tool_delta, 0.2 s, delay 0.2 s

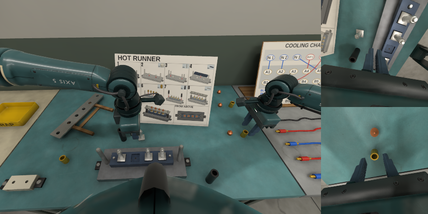R 359 451 325, 0 100 0, -4 0 100, 40. L -84 387 254, 0 100 0, 10 0 -100, 7. Base. Camera 508, 0 71 70, 100 0 0

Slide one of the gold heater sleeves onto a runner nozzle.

R500500500 L508448529500500492525 B500500500
